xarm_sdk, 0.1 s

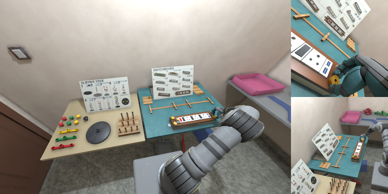R 360 -456 71, -1 0 -100, 98 -22 -1, 23, tips 11 20 104, 20 56 105, 5 56 106. Base. Head -10 44. Camera 20 143 695, 71 -12 -69, -17 -98 0
arm.set_servo_cartesian([360.4, -455.5, 71.3, -179.6, 0.2, 77.2])
arm.set_gripper_position(247)
arm.move_thumb(11.3, 20.1, 104.4)
arm.move_index(20.1, 56.0, 105.5)
arm.move_middle(4.8, 56.2, 106.2)
base.move(0.0, 0.0, 0.0)
head.move(-9.9, 43.9)

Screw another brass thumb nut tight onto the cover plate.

arm.set_servo_cartesian([358.8, -456.5, 71.0, -180.3, -0.1, 110.2])
arm.set_gripper_position(224)
arm.move_thumb(12.3, 22.1, 104.4)
arm.move_index(20.1, 52.0, 105.5)
arm.move_middle(5.8, 51.2, 105.2)
base.move(-0.1, 0.2, 0.0)
